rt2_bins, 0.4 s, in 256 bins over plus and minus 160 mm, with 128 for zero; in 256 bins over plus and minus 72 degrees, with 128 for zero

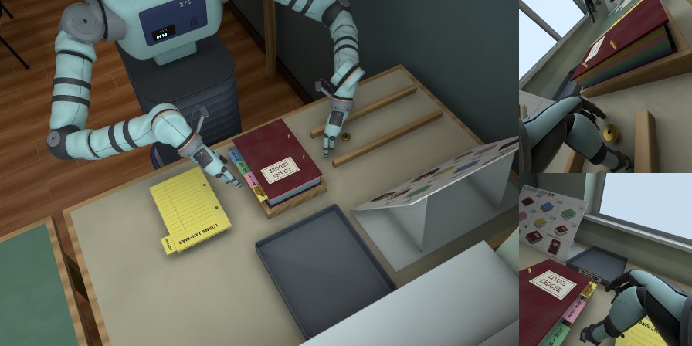R 561 -57 906, 0 50 -87, 100 0 0, 45, tips 13 0 105, 13 79 105, 5 36 62. L 539 257 794, 0 0 -100, -70 71 0, 46, tips 13 1 105, 13 -79 106, 5 -37 62. Base. Camera 1161 -244 1809, -52 23 -83, 47 88 -5

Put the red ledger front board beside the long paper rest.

0 128 128 128 128 128 128 111 128 128 128 128 128 128 128 128 128 129 127 149 125 129 132 111 128 128 128 128 128 128 128 128 128 128 128 128
